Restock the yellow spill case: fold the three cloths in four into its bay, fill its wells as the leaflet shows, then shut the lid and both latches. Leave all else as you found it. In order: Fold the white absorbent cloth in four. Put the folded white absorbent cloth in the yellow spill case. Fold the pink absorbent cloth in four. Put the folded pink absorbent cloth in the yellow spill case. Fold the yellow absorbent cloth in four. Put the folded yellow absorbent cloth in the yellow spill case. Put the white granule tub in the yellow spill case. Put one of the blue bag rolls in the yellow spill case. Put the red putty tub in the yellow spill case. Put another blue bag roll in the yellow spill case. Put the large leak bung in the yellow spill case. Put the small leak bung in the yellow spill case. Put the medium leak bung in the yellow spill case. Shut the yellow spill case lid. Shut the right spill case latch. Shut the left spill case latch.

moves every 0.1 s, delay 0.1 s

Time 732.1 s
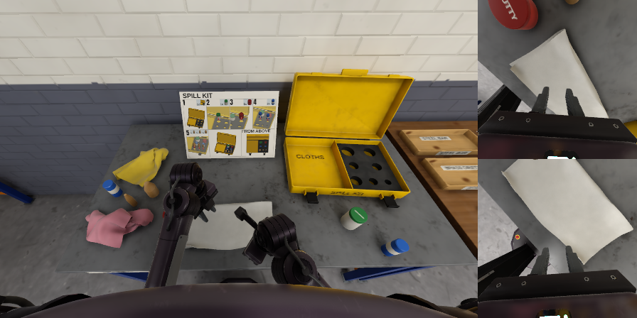C552 R509652284484598513561500579032e577615213 L475652310516598487561500579032e455620230 E500552

R490503503500516500500 L510502517500516500500
R490503502500514500500 L510502515501515500500e500499521
R493501501500509500500 L506501508501509500500e494500514
L501500502e492501507
R499499498500500500506 L500500499500500499506e492501504
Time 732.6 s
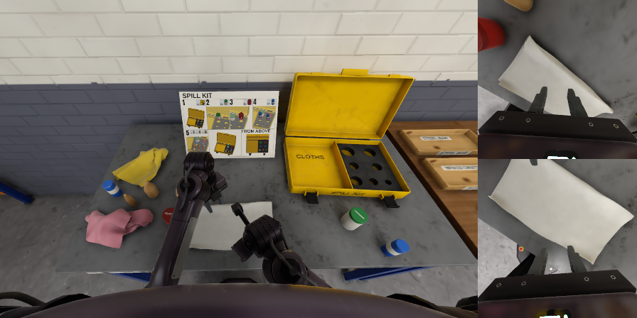C552 R505653285487598516576500565039e581616222 L479653316513598484576500565039e454620239 E500552

R496500499500505500500 L503501501500504499500
R491503502500512500500 L507502507500511500500
R489505505500515500500 L511504509500516500500
R488505506500516500500 L513505508500517500500
R487505507501516501500 L514506506501516500500
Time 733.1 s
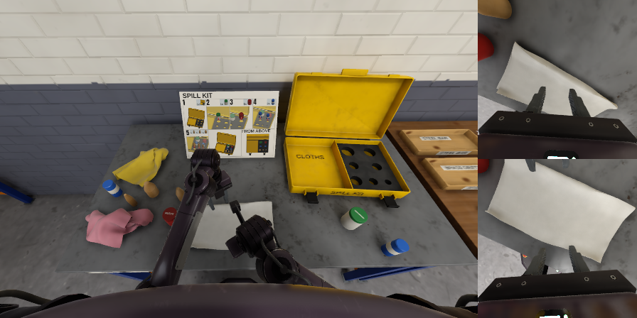C552 R501655287491598518588500547045e581617232 L483655320510598481588500547045e455619244 E500552

R486506507501516501500 L514506505501516500500e501497513
R486508507500517500500 L513507504500516500500e499497514
R486508508500517500500 L511509503500516500500e500497512
R490509506500516500500 L509509503500516499500e501497510
R494509504500516500500 L506509502501516500500
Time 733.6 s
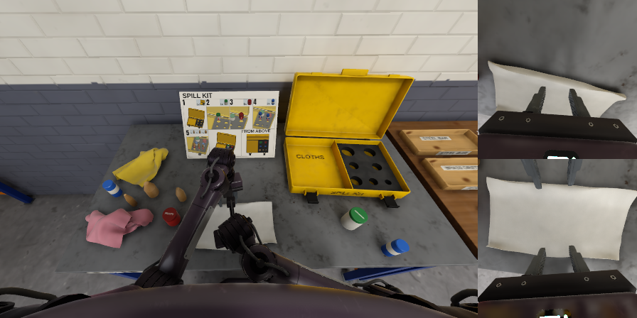C552 R494660292497598521599500517045e575618243 L490660323504598479598500517045e456618251 E500552

R497510501500511500500 L503510500501512500500
R498511499 L501511498
R499511498 L500511498
R500510499 L500510499
R500507499 L500508499
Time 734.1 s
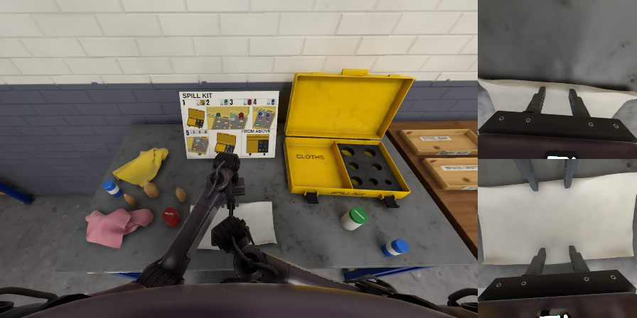C552 R493666292499598521600500507045e573619243 L491666323501598479600500507045e456618251 E500552

R500505499 L500505499
R500504499 L500504499
R500503499 L500503499
R500502499 L500502499
R500502499
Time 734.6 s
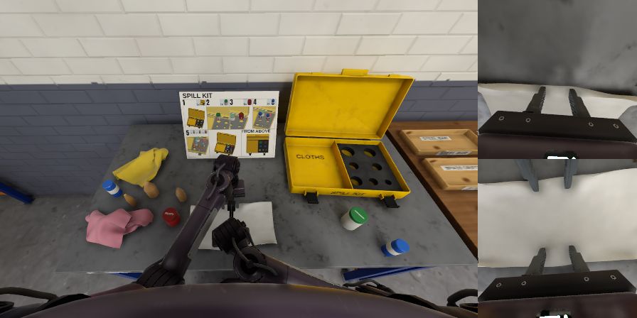C552 R493668292499598521600500508045e572619242 L491668323501598479600500507045e456618250 E500552

L500501500
hold
hold
R500502499500501500495 L499501499500500500495
hold
R500502499500500500495 L499501499500500500495
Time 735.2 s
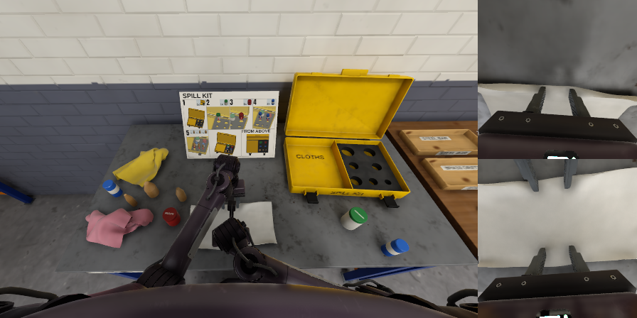C552 R493668293499598521600500507045e572619242 L491668323502598479600500507043e456618251 E500552

hold
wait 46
R500502499500500500494 L500501499500500500494
hold
hold
hold
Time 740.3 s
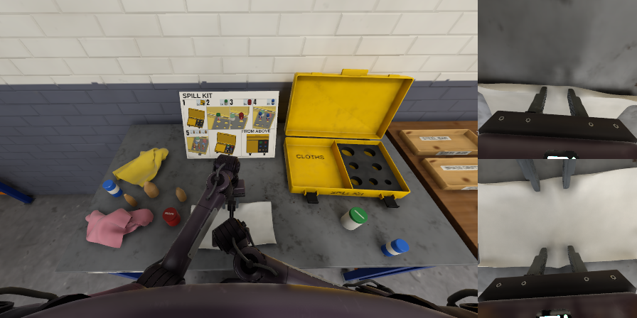C552 R493668293499598521600500507040e572619242 L491668323502598479600500507040e456618251 E500552

hold
hold
R500502499500500500495 L499501499500500500495
hold
R500502499500500500495 L500502499500500500495
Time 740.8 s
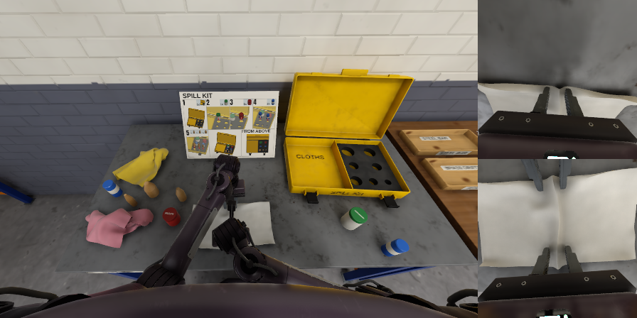C552 R493668293498598521600500507030e572619242 L491668323501598479600500507029e456618251 E500552

hold
hold
R500502499500500500495 L499501499500500500495
hold
hold
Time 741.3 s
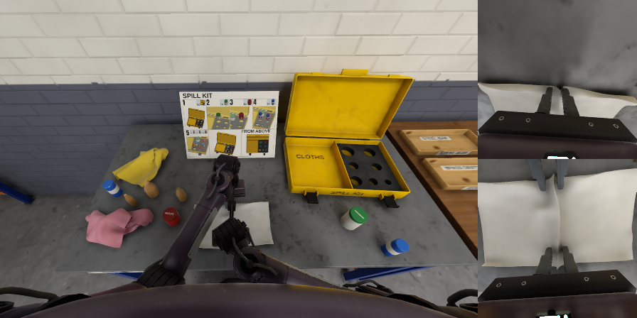C552 R493668293498598521600500507020e572619242 L491668323501598479600500507019e456618251 E500552

hold
R500502499500500500495 L499502499500500500495
hold
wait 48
R500502499499500500495 L500502499500500500495
hold
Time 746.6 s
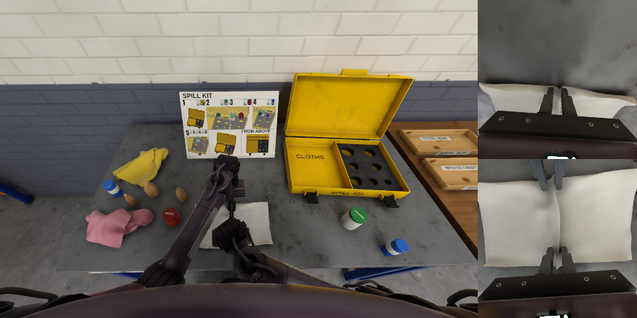C552 R493668293498598521600500507015e572619241 L491668323502598479600500507014e456618251 E500552

R500502499500500499495
R500502499500500499504
R500502499500500500500 L499502499
hold
hold
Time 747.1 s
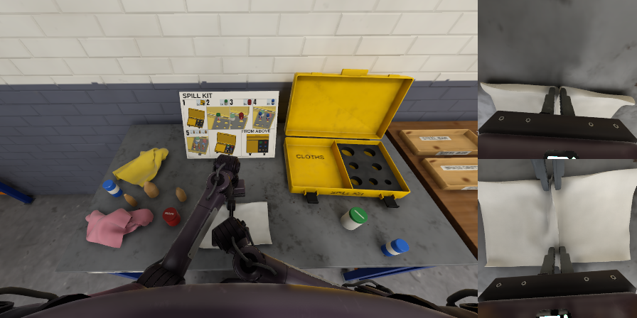C552 R493668293499598521600500507010e572619242 L491668323502598479600500507009e456618251 E500552

R500502498500500500505 L499502499500499500497
hold
R501502499500500500490
hold
hold
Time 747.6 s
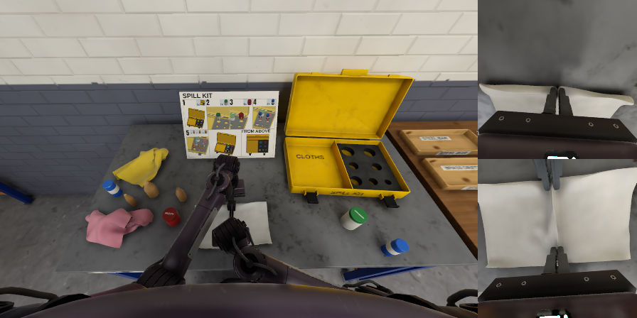C552 R493668293498598521600500507002e572619241 L491668323502598479600500507005e456618251 E500552

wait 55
R500497499 L499496499
R500492498 L499491499
R500488499 L500488499
R500487499 L500487498
R500487498 L500487499
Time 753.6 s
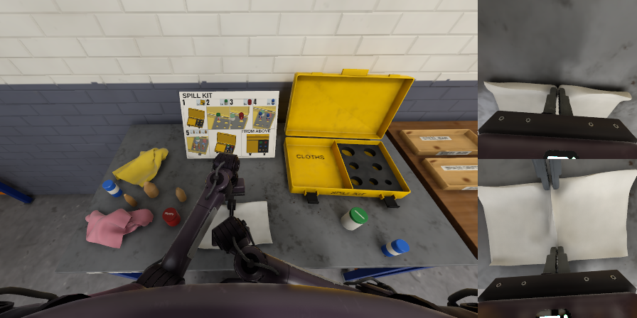C552 R493664292498598521600500507002e573618244 L491664323502598479600500508005e456618250 E500552

R500488498 L499487499
R500488500 L500487499
R500488500 L500487499
R500488499 L500487499
R499488499 L500489499
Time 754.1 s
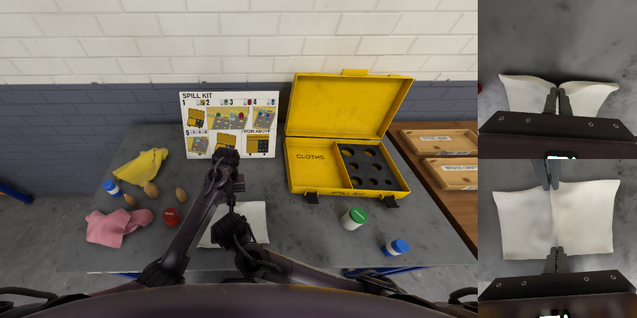C552 R494658292498598521600500507002e574617247 L491658323502598479600500507005e456618251 E500552

R499493499 L500493499
hold
R500499499
hold
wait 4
R500498499 L500498499
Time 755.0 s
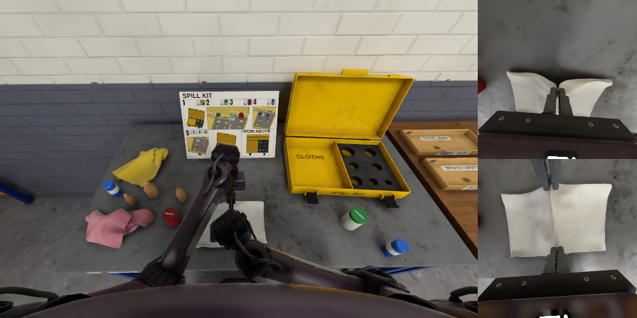C552 R494655292498598521600500507002e574617248 L491655323502598479600500507005e456617252 E500552

R500493499e499494502 L500493499e498493504
R499486499e499486501 L500485499e498485504
R499480499e498481500 L499479499e500480503
R500475498e499480502 L499475499e501479503
R500474498e499480502 L499475499e501479503
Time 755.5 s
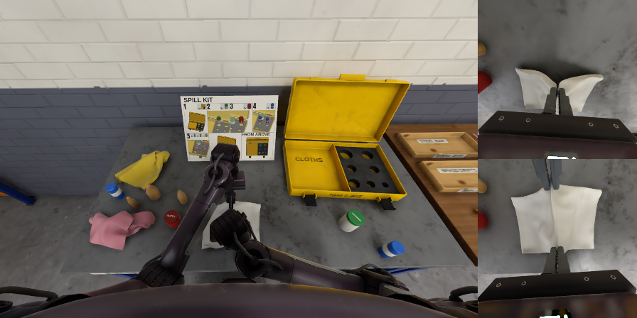C552 R493654292498598521600500507002e574617250 L491654323502598479600500507005e456617252 E500552

R500479499e499480499 L500479499e501479502
R500480499e498480498 L500480499e501479501
R500480499e499480498 L500480499e501479501
R500480499e499480499 L500480499e501479502
R500480499e498480499 L500480499e501479502
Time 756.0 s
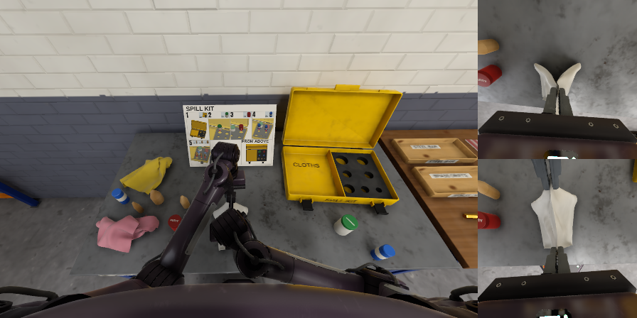C552 R494654292498598521600500507002e574617250 L491654323502598479600500507005e456617252 E500552

R499483499e498481497 L499483499e501479501
R499490499e498486496 L499490499e501484500
hold
L500499498
hold
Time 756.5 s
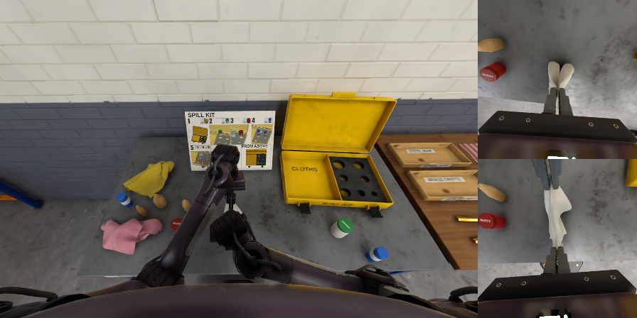C552 R493656292498598521600500507002e574617249 L491656323502598479600500508005e456617252 E500552

hold
hold
hold
hold
hold
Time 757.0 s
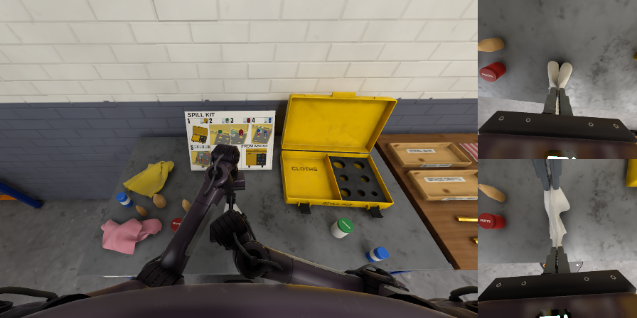C552 R493655292498598521600500507002e574617249 L491655323502598479600500507005e456617252 E500552

Re499502495
hold
R500499499500499500500e499502490
R503499501500495500500e500502487 L497498501500495500500
R505499503500490499500e501502487 L494498503500490500500
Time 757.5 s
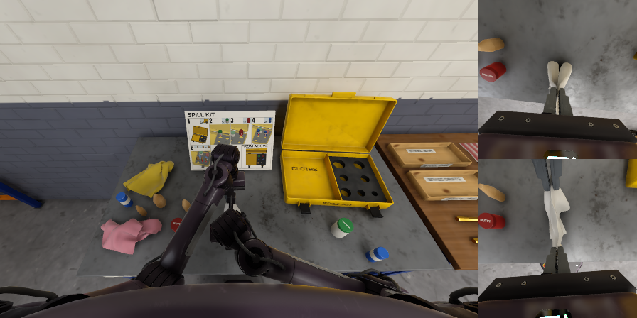C552 R494655293498598521599500510002e574618245 L491655323502598479599500510005e455617252 E500552

R507499505501487499500 L493498504500487499500
R507498506501487499500 L493498504500486499500
R506498506501487499500 L493498503500486499500
R506497506501487499500 L493498502501487499500
R507497506500487499500 L493498501501487499500e502501496
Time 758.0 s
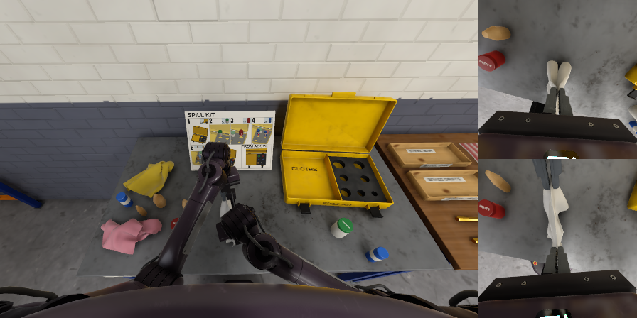C552 R498654297494598521594498534002e574619238 L487654325509598481594498535005e455618251 E500552

R506498507500487499500 L493497501500487500500
R506498508501486498500 L494497500501486499500
R507497509502485498500 L493497500502484499500
R508497510502484498500 L493497499501483499500
R508497510502484498500 L493497499501483498500
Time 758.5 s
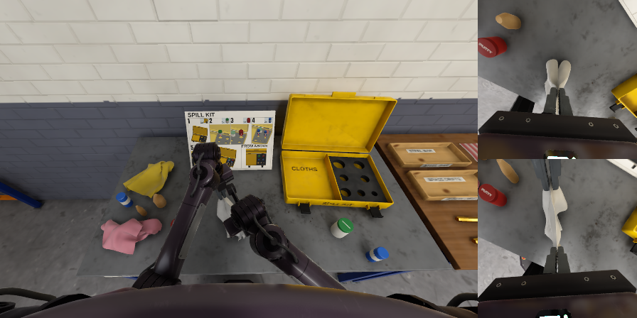C552 R502653302492598520580495559002e571620231 L483653326516598486579496561005e455619248 E500552

R507496510502485498500 L493497498502484498500
R507496510502485498500 L494496498502484498500
R506496511502484499500 L495496498501483499500
R505496511501484499500 L496496499501483499500
R504496511502485498500 L497496499502484499500
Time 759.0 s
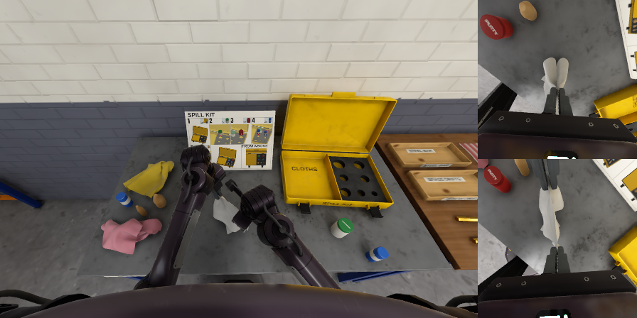C552 R505651308488597520559491580002e563621227 L480652326522597495556491582005e454620243 E500552

R504496510503485498500 L497496498503484499500
R504496510503485499500 L497496497503484499500
R504495510502485500500 L498495495502484499500
R503495510503485499500 L498495495502485499500
R503495510503485499500 L498495495503484499500
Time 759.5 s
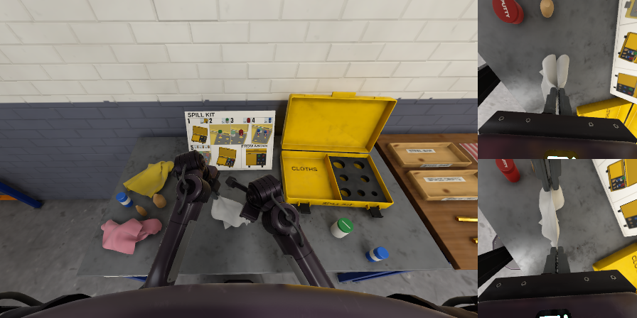C552 R507650315484597520533486593002e555621225 L479649325524597507528486595005e451621237 E500552

R503494510503485499500 L498495494503484500500
R502494510503486499500 L498495493502484500500e486501493
R501495510503485499500 L499495492502484499500e485501494
R501495509502486499500 L499494493502485499500
R501496506501491500500 L500496495501491499500
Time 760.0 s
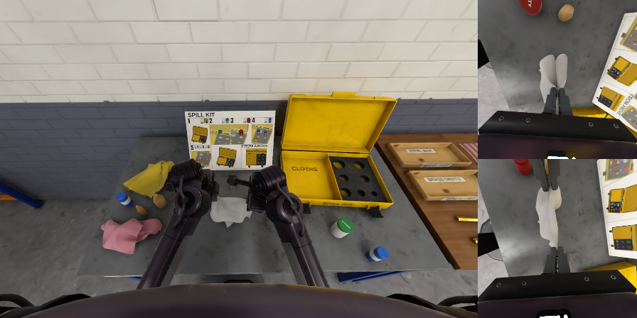C552 R508647321480596520506481598002e546620227 L478647322521596518498482598005e444621232 E500552

L500498497501497500500
hold
hold
hold
hold
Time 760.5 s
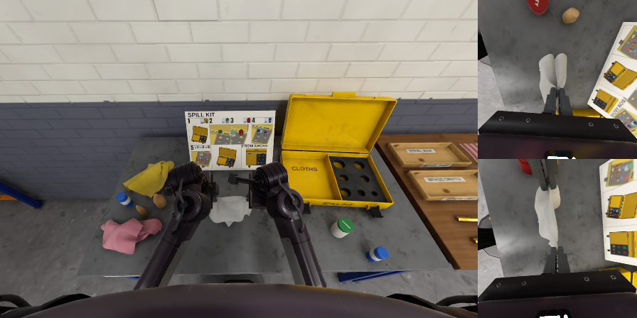C552 R509647321479596520503481598002e544620227 L478646321520596520495481598005e443621231 E500552

hold
hold
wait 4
L500500499500500500535
hold
hold
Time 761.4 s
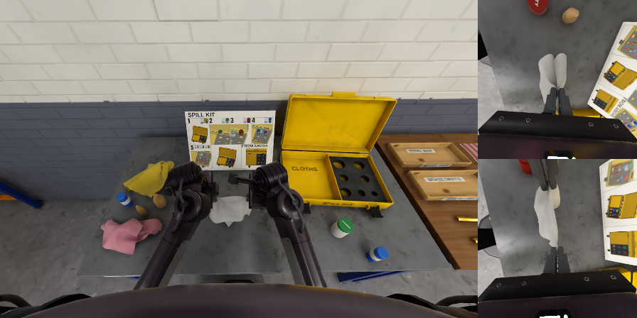C552 R509647321479596520503481598002e545620227 L478646321520596520495481598005e443621231 E500552

L501499499
hold
hold
hold
hold
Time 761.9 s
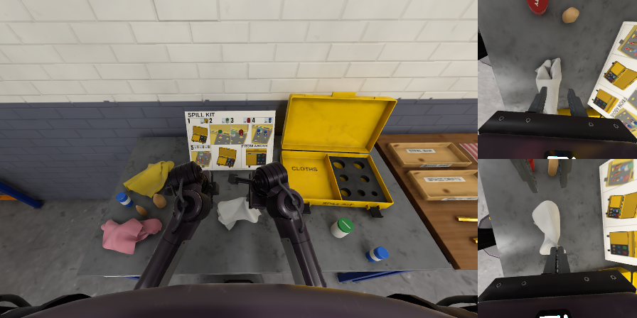C552 R509647321479596520503481598002e545620227 L478646321520596520495481598040e443621231 E500552

L498499499500500500507
R500498500 L493498499
R500497501 L487497499500500500514
R500496502 L480495499
R500496502 L477494498
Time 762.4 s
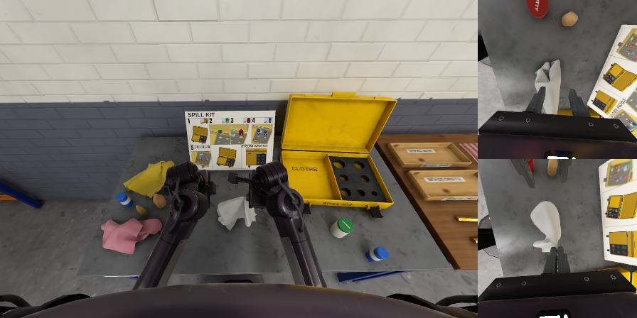C552 R508646322479596520503481598002e544620228 L474646321520596519495481598054e443621230 E500552

L485496498e493500504
L496499499e486500511
Le484499514
Le485498515
Le485498515
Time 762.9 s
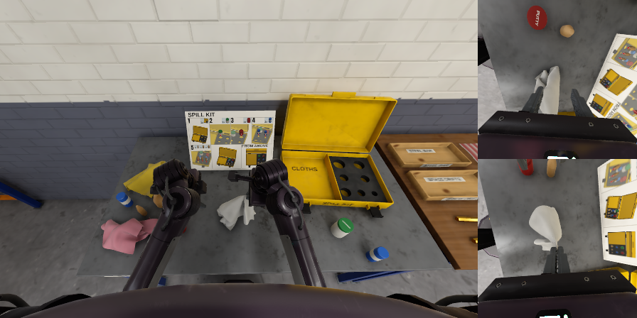C552 R509645323479596520503481598002e544620229 L469645321520596520495481598054e436621235 E500552

R501498500 L496499498500500500506e486498512
R501496502 L486497498e490498505
R500494504503500500500 L480497498500499500500e496499498
R500492506508501500500 L480499499500497498500e502501495
R501489507513503500500 L483500499500495497500e507502494
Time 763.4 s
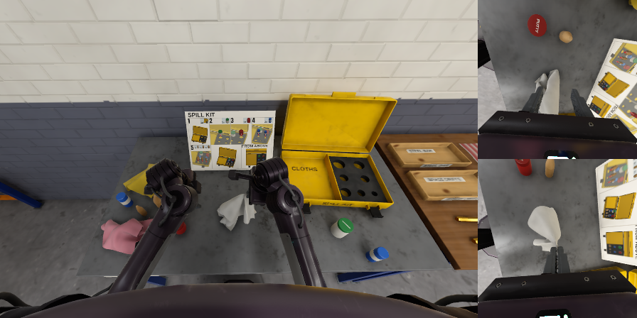C552 R509643324479595523504477597002e546621229 L462644321521596520494481598055e432620235 E500552

R501486507515503500500 L485500499500494498500e512502492
R501484507515502500500 L485501499500494498500e515501491
R501481509514502501500 L485503499500494497500e513501494
R500479509514503501500 L486504499500493497500
R499476509515503500500 L486505499500493498500
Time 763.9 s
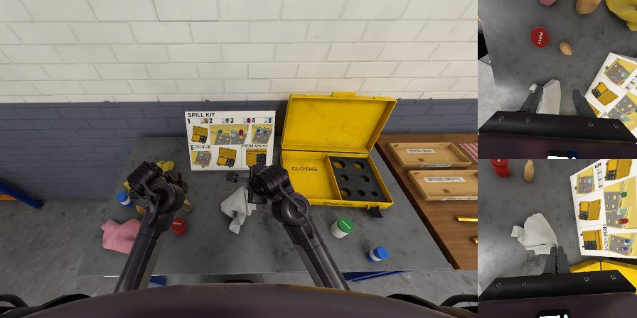C552 R509635330481586548509453588002e567620233 L453645321524594522482482597060e439621232 E500552

R499474509515503500500 L486505499500494498500
R500472509514503500500 L487506498500494497500
R500469509514502500500 L488507498501494497500
R499467509514502500500 L489508498501494497500e510500503
R499465508514503501500 L489509499500494498500e508500505
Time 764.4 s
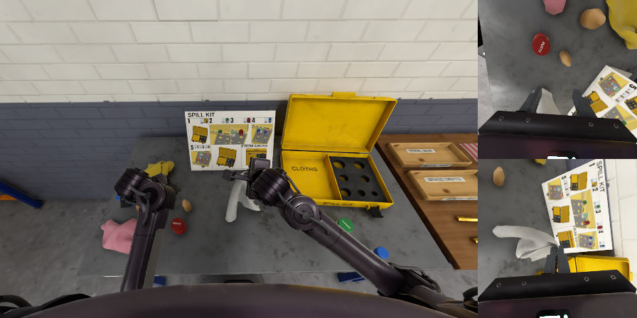C552 R508620335485569571513430571002e594606257 L446649321526593526469482593060e446621230 E500552

R499463509515503500500 L489509499500494498500
R498462509515503500500 L491510499500494497500
R499460509514502500500 L492512499500494497500
R499465507511502500500 L494510498500495498500e514498508
R499481503506501500500 L497505497e504499505
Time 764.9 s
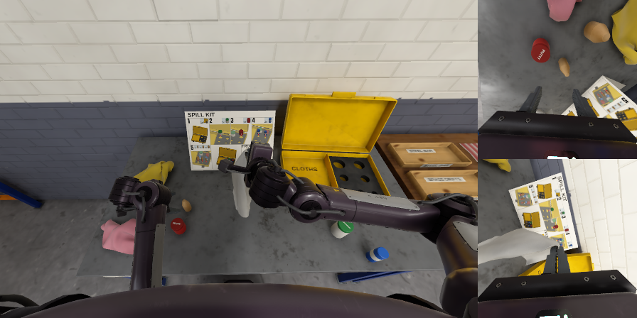C552 R508599340489547587517414549002e603577281 L441655320528591529458485589060e455620232 E500552

R499494499 L498501498e500500503
L499499499500500500500e499500503
L500499499e499500503
hold
hold
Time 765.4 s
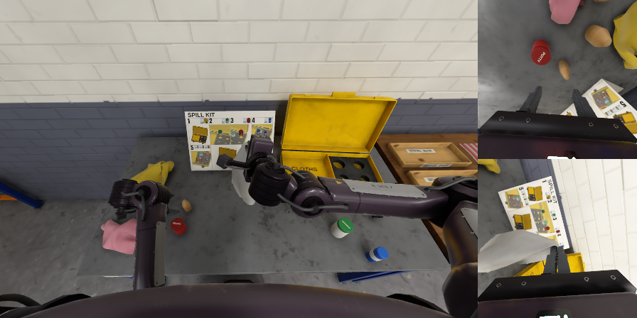C552 R508596341489545589517413546002e603576282 L440656320528591529457485589060e455620233 E500552

hold
hold
R499499498
hold
hold
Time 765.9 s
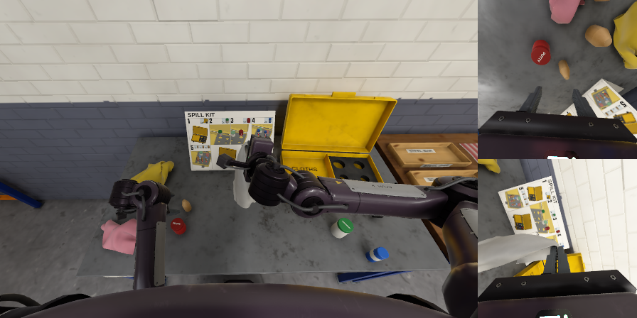C552 R508596341489545589517413546002e603576282 L440656320528591529457485589060e455620233 E500552

hold
hold
R499500499501501500500
hold
hold
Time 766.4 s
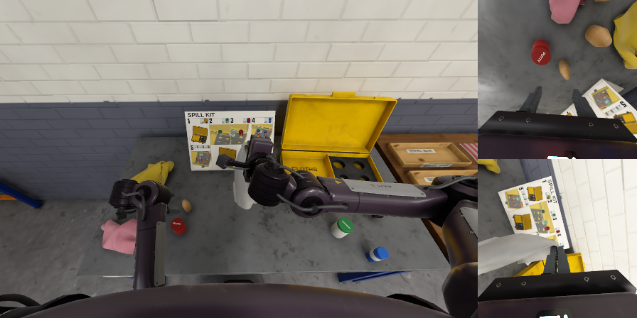C552 R508597341490544589517413545002e603574284 L440656320528591529457485589060e455620233 E500552

hold
hold
hold
hold
hold
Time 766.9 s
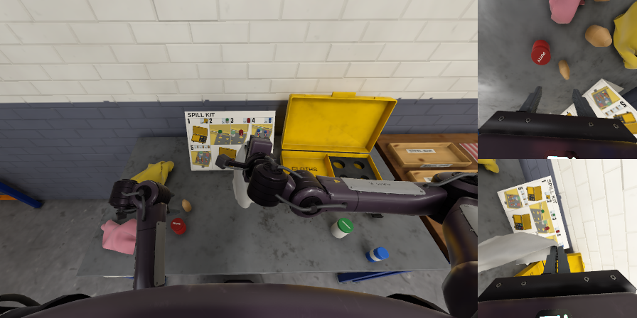C552 R508597341490544589517413545002e603574284 L440656320528591529457485589060e455620233 E500552

hold
hold
R500499498
hold
hold
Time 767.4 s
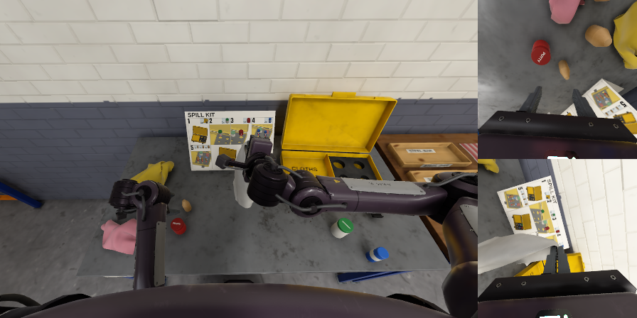C552 R508596341490544589517413545002e603574284 L440656320528591529457485589060e455620233 E500552

hold
hold
hold
hold
hold
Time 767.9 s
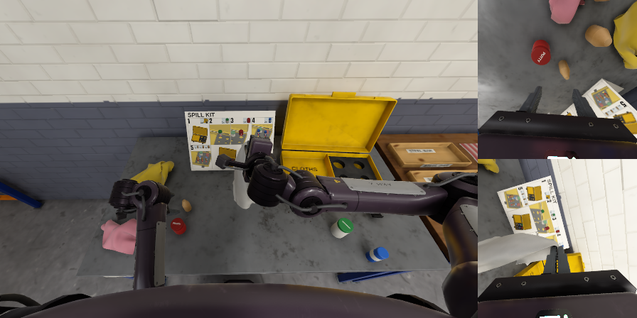C552 R508596341490544589517413545002e603574284 L440656320528591529457485589060e455620233 E500552

hold
hold
hold
hold
hold
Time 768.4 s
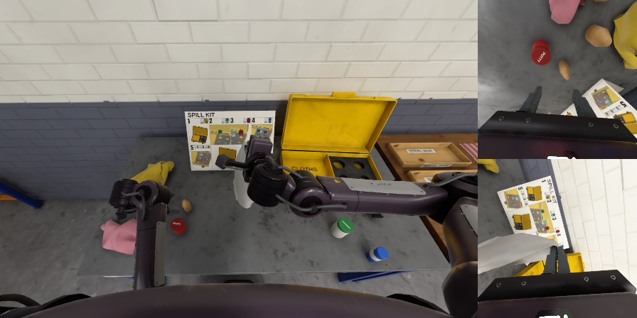C552 R508596341490544589517413545002e603574284 L440656320528591529457485589060e455620233 E500552

hold
hold
hold
hold
hold
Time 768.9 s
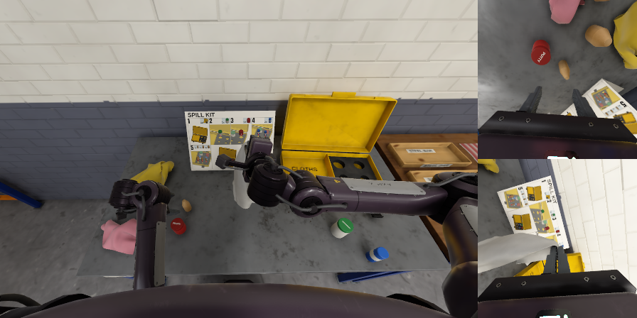C552 R508596341490544589517413545002e603574284 L440656320528591529457485589060e455620233 E500552

hold
hold
R498505516499499499500
R496511532497499498500
R496514535496500497500
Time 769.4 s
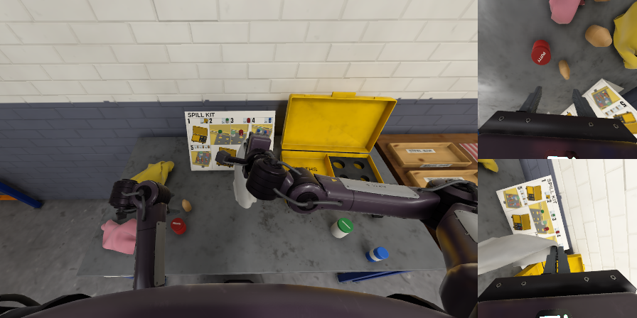C552 R507599348490547588516414548002e599584280 L440656320528591529457485589060e455620233 E500552

R496512533497499497500
R497512527497499497500
R498513522497499498500
R498512517497499498500
R498513513496500497500
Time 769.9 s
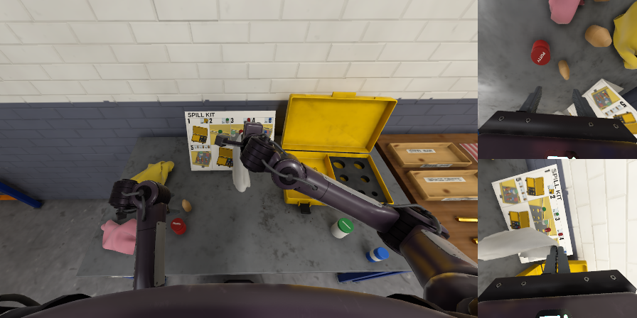C552 R506607363491553584511417554002e589597276 L440656320528591529457485589060e455620233 E500552

R499513508496500497500
R499512504497499498500
R499512499
R500511494
R501511490500500499500
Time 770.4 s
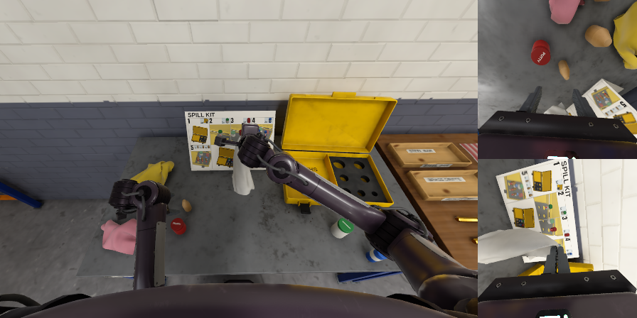C552 R505614365493557582508419558002e587599276 L440656320528591529457485589060e455620232 E500552

R501512486
R501513484
R500513484499500500500
R500515483497500500500
R500518481494500499500
